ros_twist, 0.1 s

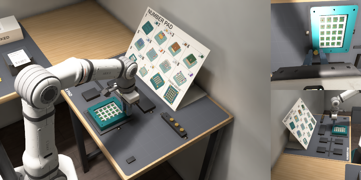R 429 183 48, 0 -1 -100, -26 97 0, 20. Camera 134 -634 985, 27 67 -69, 93 -38 0

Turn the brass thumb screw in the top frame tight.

twist: {linear: {x: 0.000, y: 0.000, z: 0.000}, angular: {x: 0.00, y: 0.00, z: 0.00}}
gripper: {position: 0.007}
